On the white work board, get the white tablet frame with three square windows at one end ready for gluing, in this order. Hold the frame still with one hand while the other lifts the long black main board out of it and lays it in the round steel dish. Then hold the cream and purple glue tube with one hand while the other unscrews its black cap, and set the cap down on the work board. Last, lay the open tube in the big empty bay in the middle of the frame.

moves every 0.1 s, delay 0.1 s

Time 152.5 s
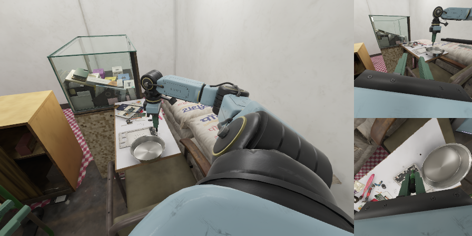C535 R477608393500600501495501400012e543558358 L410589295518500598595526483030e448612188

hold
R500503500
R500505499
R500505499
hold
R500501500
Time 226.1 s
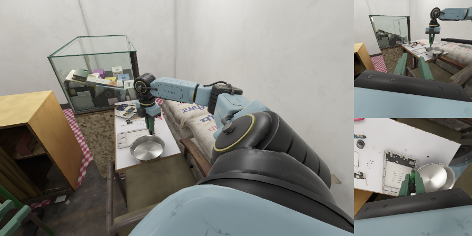C534 R470610390500600500584500447012e538557359 L410589295518500598595526483030e448612188

R500502500500452501500
R500501500500453500500
R500501500500453500500
R500502500500454500500
R500502500500453501500
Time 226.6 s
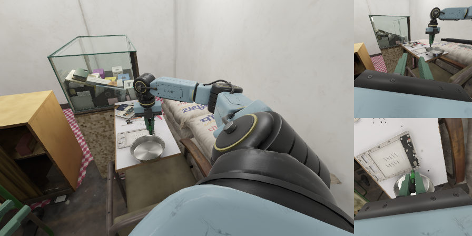C535 R470610390500600499594500533012e538555360 L410589295518500598595526483030e448612188

R500501500500453500500
R500501500500453500500
R500502500500453500500
R500502500500453501500
R500502500500453500500
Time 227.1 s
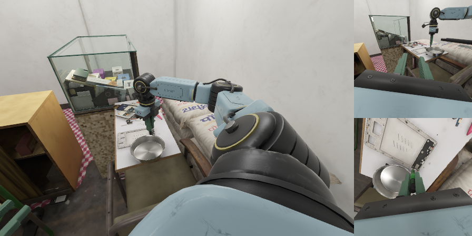C534 R470610390500600500526500597012e538555360 L410589295518500598595526483030e448612188

R500502500500453500500
R500502500500453500500
R500502500500454501500
R500502500500453500500
R500503500500453500500
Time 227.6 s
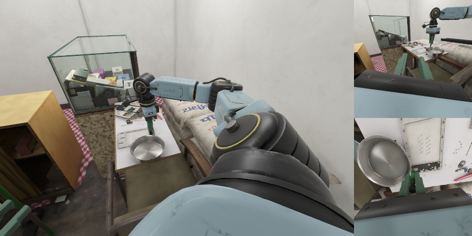C534 R470610390500600500449500586012e538554360 L410589295518500598595526483030e448612188

R500503500500454500500
R500503500500454500500
R500502500500453500500
R500503500500453500500
R501503500500453500500
